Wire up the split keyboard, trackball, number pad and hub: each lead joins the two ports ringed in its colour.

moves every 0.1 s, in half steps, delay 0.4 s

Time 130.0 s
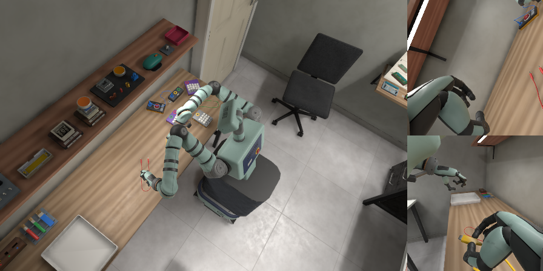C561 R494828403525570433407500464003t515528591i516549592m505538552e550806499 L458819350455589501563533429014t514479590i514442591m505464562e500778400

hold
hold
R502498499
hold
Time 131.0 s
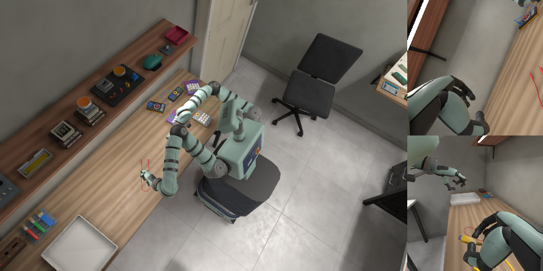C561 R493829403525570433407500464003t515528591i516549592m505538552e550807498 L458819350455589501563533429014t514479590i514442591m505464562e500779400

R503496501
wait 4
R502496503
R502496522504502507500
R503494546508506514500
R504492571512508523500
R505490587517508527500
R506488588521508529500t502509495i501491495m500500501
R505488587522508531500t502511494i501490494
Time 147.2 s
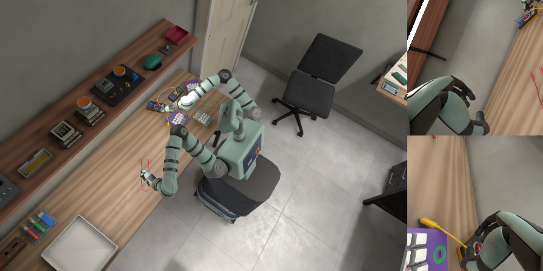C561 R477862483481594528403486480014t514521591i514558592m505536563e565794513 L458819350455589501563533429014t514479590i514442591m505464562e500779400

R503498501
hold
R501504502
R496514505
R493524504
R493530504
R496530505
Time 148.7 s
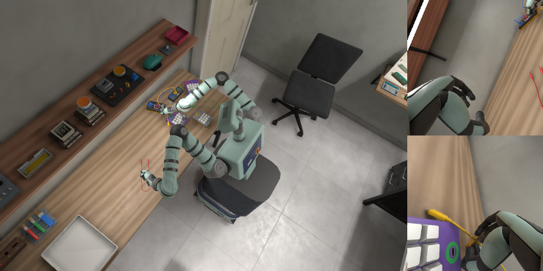C561 R474871484481594528403486480014t514521591i514558592m505536563e562801514 L458819350455589501563533429014t514479590i514442591m505464562e500779400

Ri501495500
Ri501495500
Rt500501500i500495500
Rt500502500i500494500
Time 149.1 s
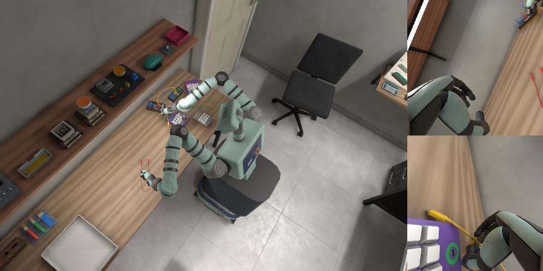C561 R474871484481594528403486480008t514525591i514555592m505536563e562801514 L458819350455589501563533429014t514479590i514442591m505464562e500779400

Rt500503500i500494500
Ri501494499
Rt500504500i501494499
Rt500504499i501495498
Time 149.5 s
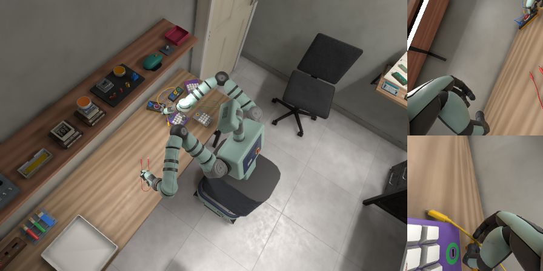C561 R474871484481594528403486480004t514526591i515549592m505536563e562801514 L458819350455589501563533429014t514479590i514442591m505464562e500779400

Rt501505500i501495499
Rt500505499
Rt500501499i500499499
Rt500504497i500496496m501500499
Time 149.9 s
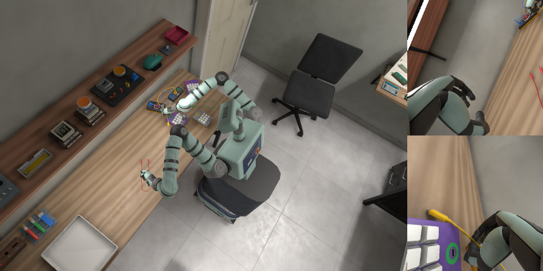C561 R474871484481594528403486480000t514529591i516543592m505536563e562801514 L458819350455589501563533429014t514479590i514442591m505464562e500779400

Rt501507496i501493495m501500497
Rt501509496i502492495
R502492499m500500497
R501480497m500500497
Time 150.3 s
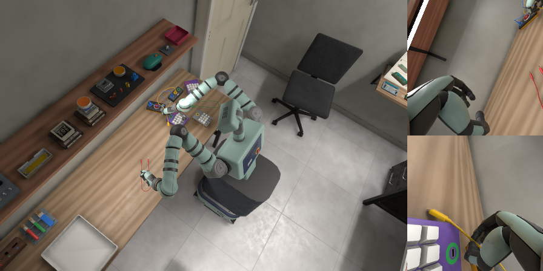C561 R474871484481594528403486480000t515530591i516543592m505536563e562801514 L458819350455589501563533429014t514479590i514442591m505464562e500779400

R497472492500508500500
R493472485500520500500m500500497
R491478482500528500500
R491486482500532500500m500500497
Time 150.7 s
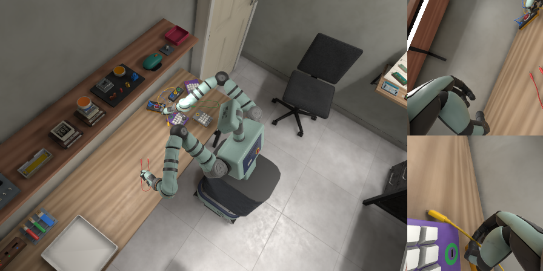C561 R474870484481594528403486480000t515531591i516543592m506536559e562800514 L458819350455589501563533429014t514479590i514442591m505464562e500779400

R489492483501534502500
R489496483501534502500m500500498
R488500481500534500500m500501498
R487506480500534500500
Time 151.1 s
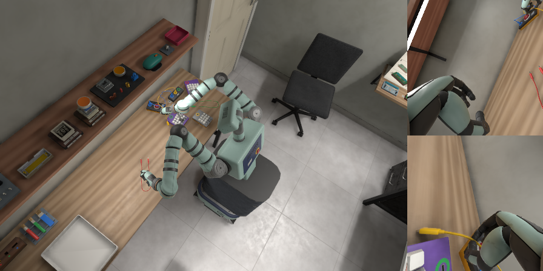C561 R472866481486594530401486496000t515531591i516543592m506536556e560797508 L458819350455589501563533429014t514479590i514442591m505464562e500779400

R487514482501526502500
R488522484501514502500
R491526489500506500500
R495522496
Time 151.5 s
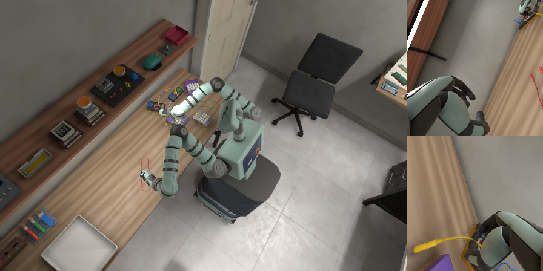C561 R469866477494594533403487522000t515531591i516543592m506537554e553796497 L458819350455589501563533429014t514479590i514442591m505464562e500779400

R499514498
hold
hold
hold
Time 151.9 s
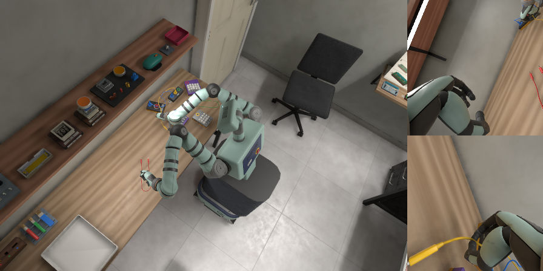C561 R467871474498594534406487532000t515531591i516543592m506537553e548801489 L458819350455589501563533429014t514479590i514442591m505464562e500779400

hold
hold
hold
hold
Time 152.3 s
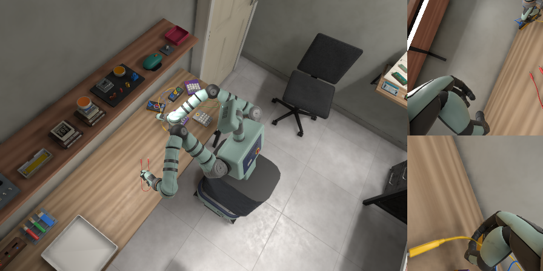C561 R466873474498594534406486532000t515531591i516543592m506537553e547803489 L458819350455589501563533429014t514479590i514442591m505464562e500779400

hold
hold
hold
hold
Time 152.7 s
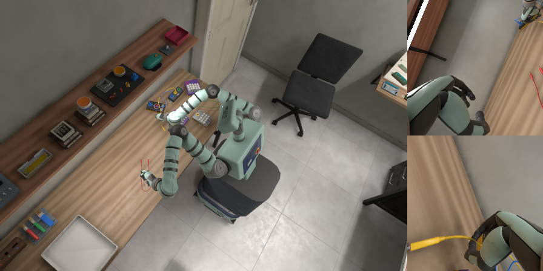C561 R466873474498594534406486531000t515531591i516543592m506537553e547803489 L458819350455589501563533429014t514479590i514442591m505464562e500779400

hold
hold
hold
hold
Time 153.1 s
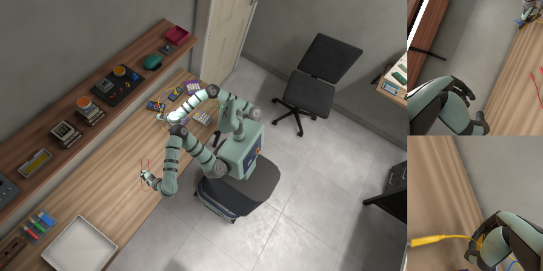C561 R466873474497594534406486531000t515531591i516543592m506537553e547803489 L458819350455589501563533429014t514479590i514442591m505464562e500779400

hold
hold
hold
hold
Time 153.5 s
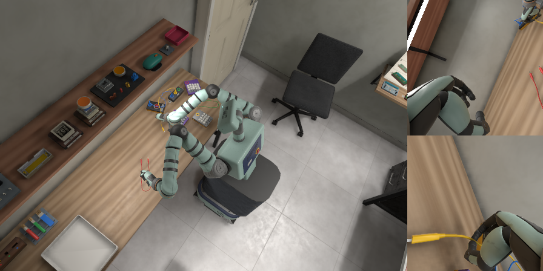C561 R466873474498594534406486531000t515531591i516543592m506537553e547803489 L458819350455589501563533429014t514479590i514442591m505464562e500779400

R500484500
R496470500
R491462501497500499500
R487460499494500501500
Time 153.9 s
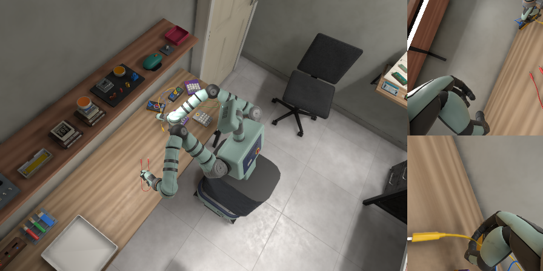C561 R466873474498594534406486531000t515531591i516543592m506537553e547803489 L458819350455589501563533429014t514479590i514442591m505464562e500779400

R481462500488498500500
R478468502484498501500
R485496507483498499500
R495522510484498501500
